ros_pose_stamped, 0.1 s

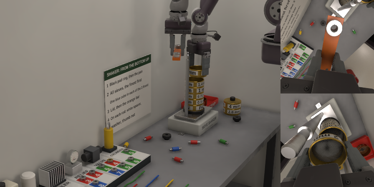R 441 14 255, -1 0 -100, 93 -38 -1, 79. L 438 204 370, 1 0 -100, -90 -43 -1, 27. Base. Camera -358 1722 776, 51 -80 -32, -85 -53 -1
right_pose: {position: {x: 0.4406, y: 0.0138, z: 0.2548}, orientation: {x: -0.829, y: -0.559, z: 0.002, w: 0.003}}
right_gripper: {position: 0.0789}
left_pose: {position: {x: 0.4384, y: 0.2036, z: 0.3699}, orientation: {x: -0.844, y: 0.536, z: -0.003, w: 0.002}}
left_gripper: {position: 0.0272}
base: {forward: 0.0000, left: 0.0000, turn_left: 0.000}

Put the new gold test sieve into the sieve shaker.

right_pose: {position: {x: 0.4548, y: 0.0133, z: 0.2436}, orientation: {x: -0.830, y: -0.558, z: -0.002, w: 0.001}}
right_gripper: {position: 0.0690}
left_pose: {position: {x: 0.4385, y: 0.2035, z: 0.3703}, orientation: {x: -0.844, y: 0.536, z: -0.003, w: 0.002}}
left_gripper: {position: 0.0192}
base: {forward: -0.0001, left: 0.0001, turn_left: 0.000}
